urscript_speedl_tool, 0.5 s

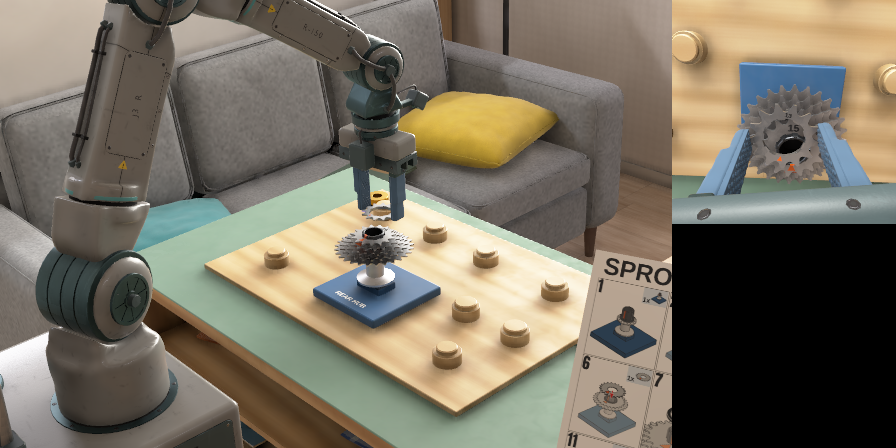R 23 697 1466, 1 100 1, 74 0 -67, 54. Base. Camera 850, -3 44 90, 100 6 0

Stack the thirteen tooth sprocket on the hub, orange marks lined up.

speedl(in_tool([-0.036, 0.007, 0.019, 0.01, 0.00, -0.19]), a=5)
rq_move(153)
set_base([0.000, 0.000, 0.000])
